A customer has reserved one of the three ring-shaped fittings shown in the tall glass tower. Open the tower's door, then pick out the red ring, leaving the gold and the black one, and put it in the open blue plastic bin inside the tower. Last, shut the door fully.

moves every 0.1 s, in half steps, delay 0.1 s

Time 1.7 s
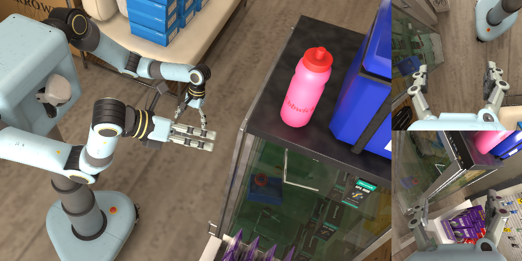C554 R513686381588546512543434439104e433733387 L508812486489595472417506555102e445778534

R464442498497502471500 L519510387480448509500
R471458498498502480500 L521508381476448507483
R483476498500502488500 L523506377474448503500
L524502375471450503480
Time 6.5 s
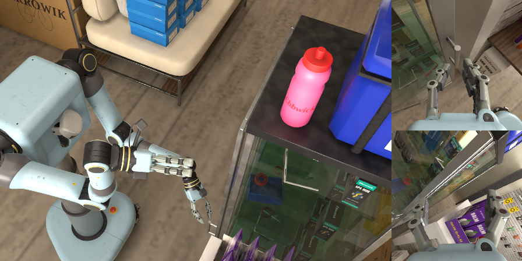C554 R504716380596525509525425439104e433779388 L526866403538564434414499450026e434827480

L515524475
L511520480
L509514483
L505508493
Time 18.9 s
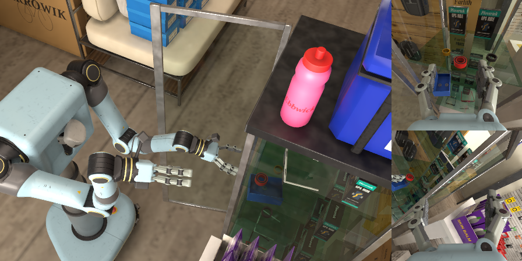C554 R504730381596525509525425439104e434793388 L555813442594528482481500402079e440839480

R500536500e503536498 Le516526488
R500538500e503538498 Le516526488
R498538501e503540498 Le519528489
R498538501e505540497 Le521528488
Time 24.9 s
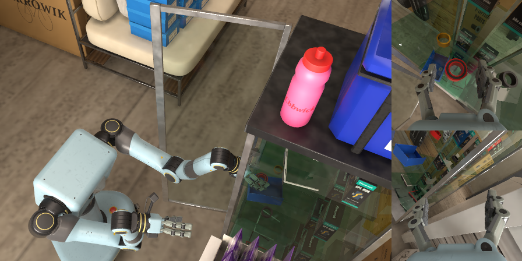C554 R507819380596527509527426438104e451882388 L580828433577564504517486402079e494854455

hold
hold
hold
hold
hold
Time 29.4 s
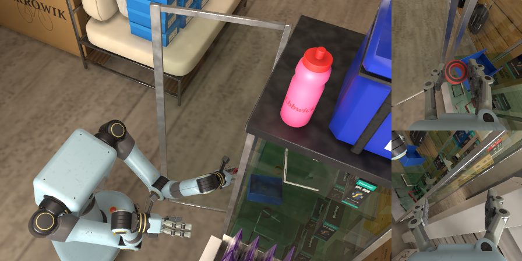C554 R507819380596527509527426438104e451882388 L564872464567550555572476435045e477901456

L526512494500502500500
L555526487500504500500
L578530480500506500500
L592524474499508498500
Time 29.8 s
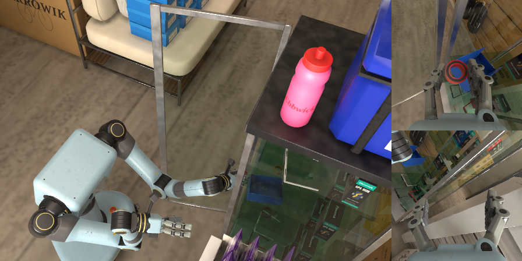C554 R507819380596527509527426438104e451882388 L572876462567550554571477434045e479899458

L600514474499508498500
L599510475497506499500
L579522484488502503500
L555540495476496507500
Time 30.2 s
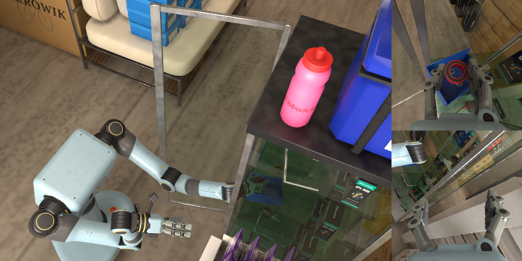C554 R507819380596527509527426438104e451882388 L593880456569551552569476432045e489886460

L535550505471490510500
L519552509469488511500
L511548507471488510500
L509540507475488508500
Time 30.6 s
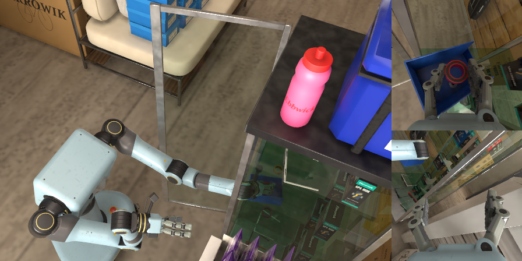C554 R507819380596527509527426438104e451882388 L599890457562564546575469442045e495875464

L505532504477490509500
L502524503481492507500
L501514502489496504500
hold
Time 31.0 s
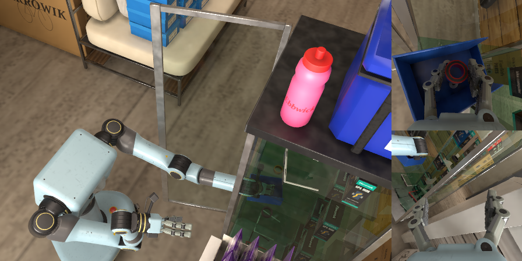C554 R507819380596527509527426438104e451882388 L601898458554575539582465454045e498869467

hold
hold
L498498501500500500515
hold
hold
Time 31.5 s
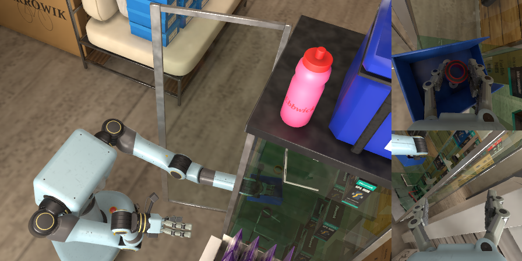C554 R507819380596527509527426438104e451882388 L601898458553576538582465454047e499869467

hold
L500496500502500499500
L497482499511506496500
L494464497521512492496
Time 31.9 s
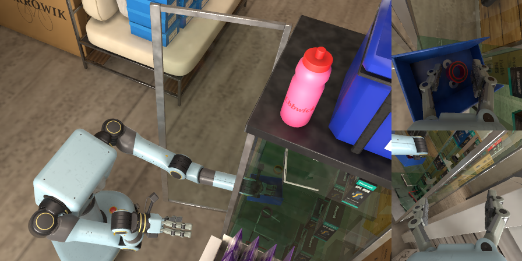C554 R507819380596527509527426438104e451882388 L601898458553575538582465454061e499869467

L489452493528514488500
L488446491530514487493
L485444490530512487500
L479444492530512487495
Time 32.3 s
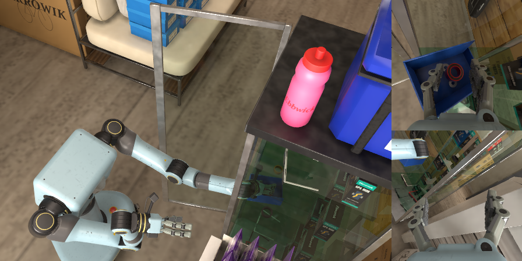C554 R507819380596527509527426438104e451882388 L599889457563564545574469440054e495876464

L456454500523508491500
L430468511516504495495
L412482519510500497500
L406492525504498500496
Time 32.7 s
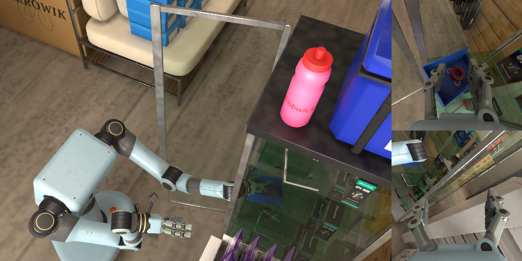C554 R507819380596527509527426438104e451882388 L590879457570551550568475431043e489888461

L408498528507504505500
L413502533512514509497
L417506532514522513500
L421506532516526511497
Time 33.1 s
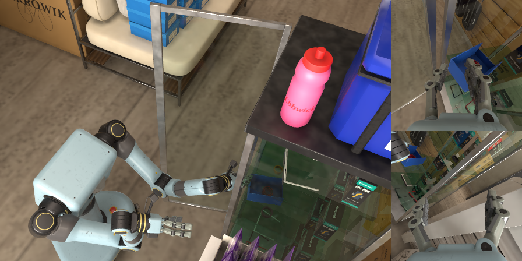C554 R507819380596527509527426438104e451882388 L570878463572550548564480426036e477903460

L423504531517526513500
L427504529515524514500
L442504524512520512500
L461504516509514507500
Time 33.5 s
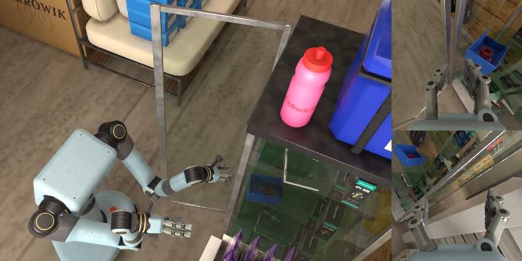C554 R507819380596527509527426438104e451882388 L554879469576552539549494413033e467914463

L480502509505506504500
hold
hold
hold
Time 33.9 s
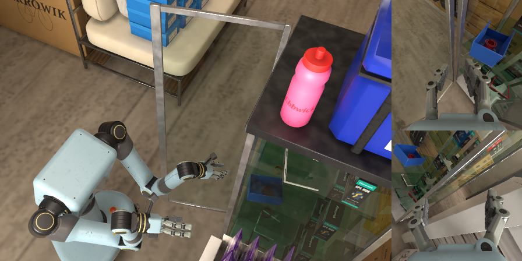C554 R507819380596527509527426438104e451882388 L548880472577553536543499410033e465917464

hold
R498496501
R498494501 L499500498
R498492501
R497490499e498490497 L498500501e491498505
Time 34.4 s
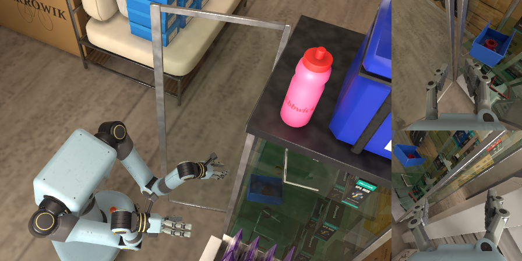C554 R507819380596527509527426438104e451882388 L548880472576553536543499410033e465917464

R498488501e495488499 Le489494509
R498484501e495486499 Le486492508
R500484500e495484499 L500502500e486492508
R498480501e495482499 Le486490508
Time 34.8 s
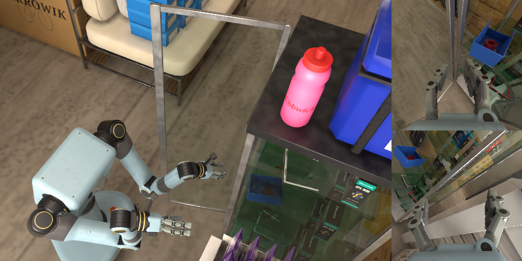C554 R506816380596527509527426438104e450879388 L548880472576553536543499410033e463915465

R498478501e495480499 Le484490509
R498476501e493478500 Le481488511
R498474501e493476500 L500500500e481486511
R498472501e492474498 Le479484512
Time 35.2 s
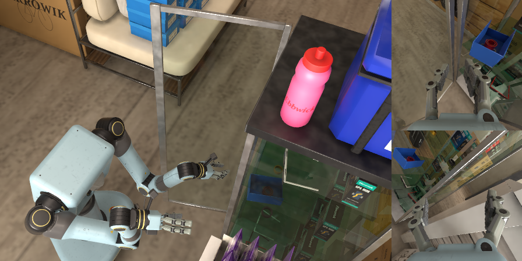C554 R506812380596527509527426438104e449874388 L548880472576553536543499410033e460913467

R500472500e490472499 Le478482513
R497468499e490470499 Le476480514
R496466500e490468499 Le476478514
R498464501e490466499 Le477478516
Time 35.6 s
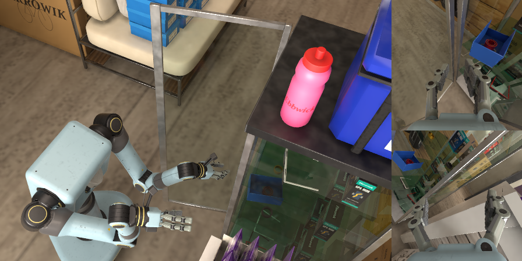C554 R506806380596527509527426438104e447868387 L549880472576553536543499410033e456909470

R500464500e490464499 Le477476516
R500462500e490462499 Le477474516
R498460501e490460499 Le475472517
R498458501e488460500 L498502501e475470517
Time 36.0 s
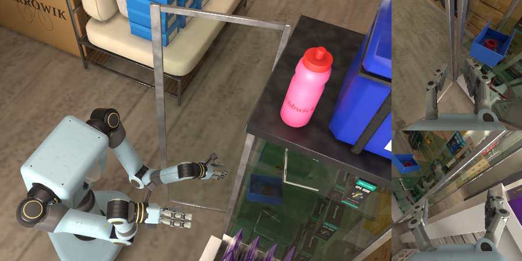C554 R506797380596527509527426438104e445860387 L549880472576553536543499410033e451903473

R498456501e488458500 Le475468517
R498456501e490458499 Le477466516
R498456501e490458499 Le479466515
R499456498e491456496 Le480466514
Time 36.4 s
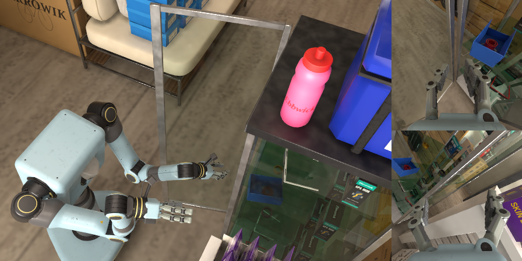C554 R506788380596527509527426438104e443850387 L548880472576553537543499410033e446896476

R499454498e491456496 Le482466513
R498452501e492454498 Le482466513
R498452501e492454498 Le484464512
R498456501e492456498 Le484464512
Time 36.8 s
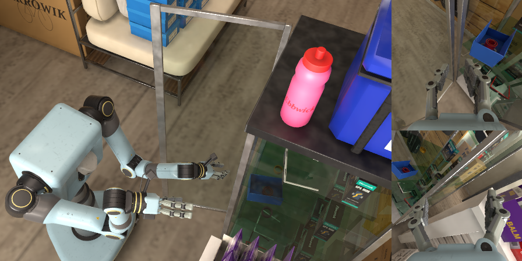C554 R506778380596527509527426438104e441841386 L548880472576553537543499410033e442889479

R500458500e491458501 Le485464511
R500460500e491460501 Le485464511
R500460500e493460500 Le488462512
R498460501e493460500 Le488462512
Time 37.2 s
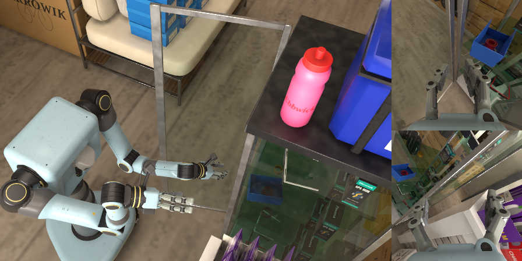C554 R506769380596527509527426438104e439831386 L548880472576553537543500410033e438881481

R498458501e493458500 L500498500e490462511
R497460499e493460500 Le489462509
R499460498e493460500 Le489462509
R500458500e493458500 Le491460508
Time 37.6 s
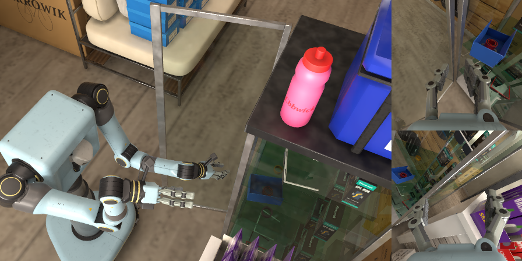C554 R506761380596527509527426438104e438822386 L549880472576553537543500410033e436872483

R498458501e493458500 L498498501e491460508
R498458501e493458500 Le492460507
R500458500e495458499 Le494460506
R500458500e496458500 Le496460505
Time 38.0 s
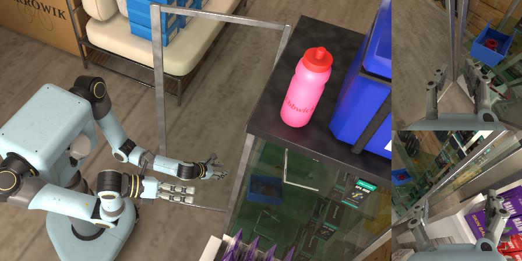C554 R506752380596527509527426438104e436813386 L548880472576553537543500410033e434864485

R498460501e496460500 Le496460505
R498462501e496460500 Le497460506
R500462500e496460500 Le499460505
R500460500e496460500 L500498500e500458504
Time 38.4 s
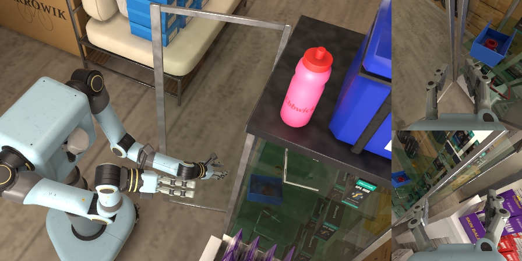C554 R506743380596527509527426438104e435804386 L548880472576553537543500410033e434855486

R498462501e496462500 Le500458504
R498464501e496464500 Le502458503
R500466500e494464501 L498498501e501458502
R500468500e494466501 Le504456502
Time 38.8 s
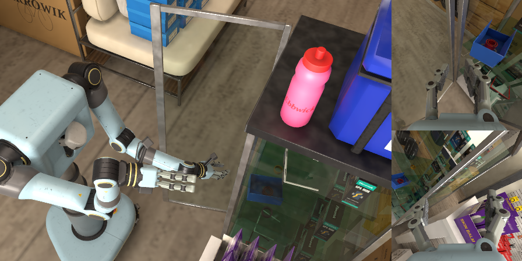C554 R506735380596527509527426438104e434796387 L548880472576553537543500410033e434846486

R498470501e496468500 Le503462501
R498472501e497472499 Le504468500
R500474500e499474498 Le503472501
R500474500e499474498 Le504474500
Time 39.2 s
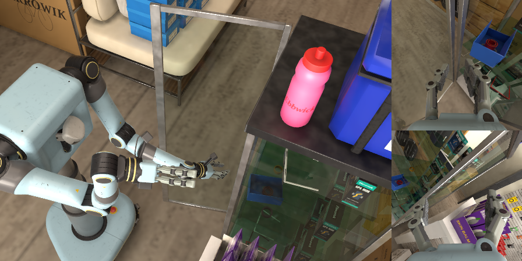C554 R507728380596527509527426438104e433789387 L548880472576553537543500410033e435838487

R497476499e499476498 Le504476500
R497480499e499480498 Le504478500
R498482501e497482499 L500496500e504480500
R500484500e500484500 Le503482501
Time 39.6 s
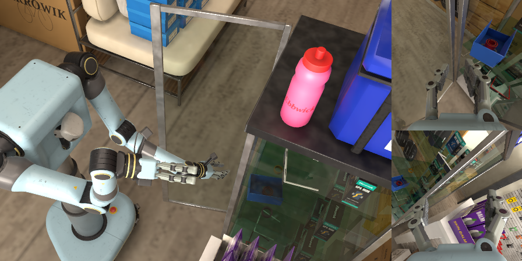C554 R507724379596527509527426438104e433784387 L548880472577553536543500410033e436832486

R498486501e500486500
R498490501e500490500
R498492501e500492500
R500494500
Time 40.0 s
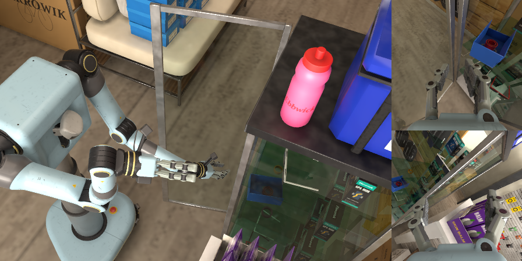C554 R507721380596527509527426438104e433782387 L548880472576553536543500410033e437829486

hold
hold
hold
L458518508501516497500
L419536515501532495500
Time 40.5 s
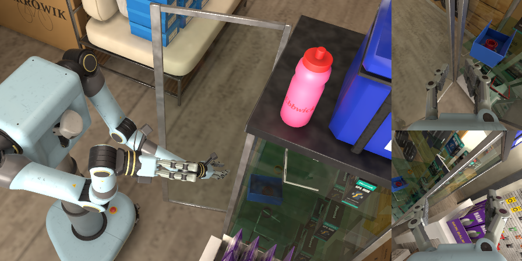C554 R507721379596527509527426438104e433781387 L548880472577553536543500410033e437829486

L397542521500538493500
R497496502500500500500 L397534518500536493500
L396534517501536495500
L398530516501536495500
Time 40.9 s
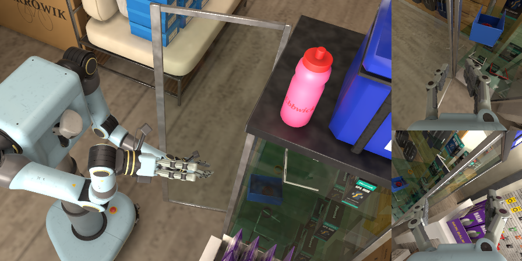C554 R506720380596527509527426438104e433781387 L532887475584550519523498403033e412838499

R498498501 L394528518501536495500
R497498502 L393524519501538497500
L393522519501538497500
L393520519501538497500
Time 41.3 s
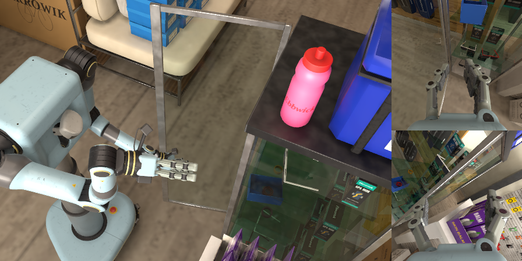C554 R507720380596527510527426438104e433781387 L509893478588548497497499400033e390837514

L392518521502538499500
L394516525500538500500
L399512529501538502500
L404510531501540502500
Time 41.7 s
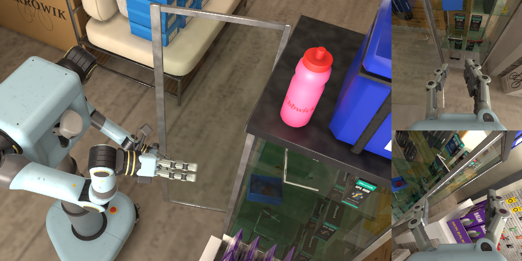C554 R507720380596527510527426438104e433781387 L484897483583547470467500406033e374830529

L413508533502540503500
L420506538503538505500
L430504546503538505500
L440502549503538505500
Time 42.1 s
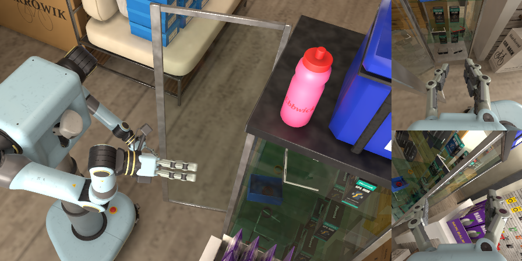C554 R507720380596527510527426438104e433781387 L467899489573549452444500417033e368821546

L452500553503538505500
L463498556505538504500
L477494560505538504500
L487492561506538506500
